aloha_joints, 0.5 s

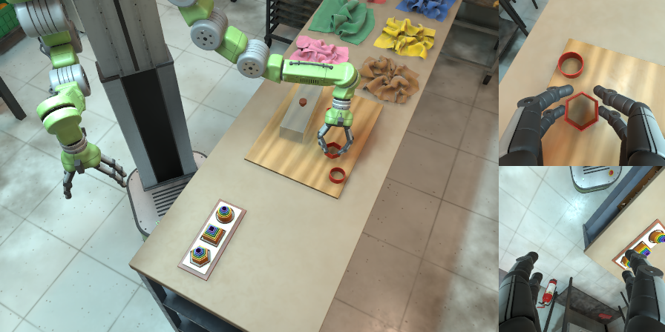R joints 2 -29 96 57 105 165 21, 469 -209 274, 11 0 -99, 15 99 1, 126, tips 18 -74 147, 18 74 147, -18 74 147, -18 -74 147. L joints 56 21 22 49 69 -111 38, 477 547 62, 46 -29 -84, -54 -84 0, 29, tips 18 24 145, 18 -20 144, -18 -32 146, -18 33 146. Torso joints 811. Base. Camera 1213 -29 1237, -54 19 -82, 37 93 -2
[0.983, 0.359, 0.383, 0.863, 1.199, -1.933, 0.658, 0.23, 0.018, 0.024, 0.145, 0.018, -0.020, 0.144, -0.018, -0.032, 0.146, -0.018, 0.033, 0.146, 0.035, -0.504, 1.683, 1.000, 1.829, 2.880, 0.372, 1.00, 0.018, -0.074, 0.147, 0.018, 0.074, 0.147, -0.018, 0.074, 0.147, -0.018, -0.074, 0.147, 0.811, 0.000, 0.000, 0.000]

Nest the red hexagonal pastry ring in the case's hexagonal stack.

[0.752, 0.047, 0.525, 1.204, 1.172, -1.924, 0.991, 0.23, 0.018, 0.025, 0.145, 0.018, -0.020, 0.144, -0.018, -0.020, 0.144, -0.018, 0.020, 0.143, 0.033, -0.504, 1.683, 1.000, 1.828, 2.881, 0.373, 1.00, 0.018, -0.074, 0.147, 0.018, 0.074, 0.147, -0.018, 0.074, 0.147, -0.018, -0.074, 0.147, 0.812, 0.000, 0.000, 0.000]
